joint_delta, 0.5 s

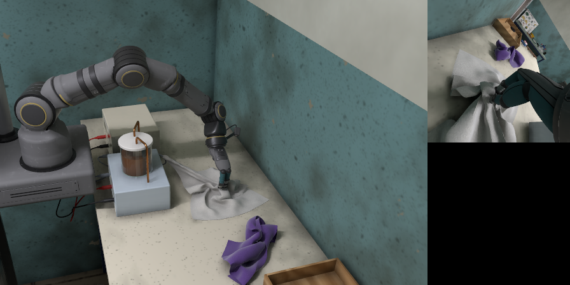R joints 16 59 25 79 114 -68 -48, 543 -103 37, 0 0 -100, -8 -100 0, 0, tips 13 31 105, 19 41 105, 2 40 103. Torso joints 582. Base. Camera 139 -1168 836, 28 82 -50, 95 -31 4

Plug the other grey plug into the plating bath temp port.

R509527493442498497465500t506541475i495473484m502491494
